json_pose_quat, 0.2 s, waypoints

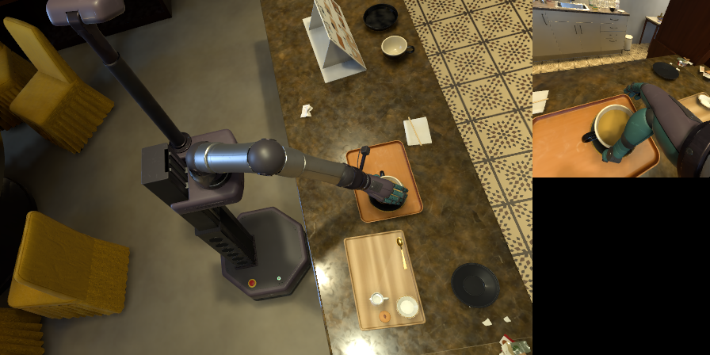R 657 -114 122, 30 35 -89, 76 -65 0, 96, tips 15 -21 118, 21 115 119, 4 116 120, -13 116 116, -28 113 96. Base. Camera 440 -691 1532, -14 44 -89, 97 -13 -21
{"arm": {"position": [0.657, -0.114, 0.122], "rotation": [0.099, -0.882, -0.407, -0.216], "gripper": 0.096, "thumb": [0.015, -0.021, 0.118], "index": [0.021, 0.115, 0.119], "middle": [0.004, 0.116, 0.120], "ring": [-0.013, 0.116, 0.116], "little": [-0.028, 0.113, 0.096]}, "base": [0.000, 0.000, 0.000]}

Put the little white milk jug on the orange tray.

{"arm": {"position": [0.658, -0.114, 0.128], "rotation": [0.100, -0.882, -0.407, -0.216], "thumb": [0.016, -0.021, 0.117], "index": [0.021, 0.115, 0.118], "middle": [0.004, 0.116, 0.119]}}
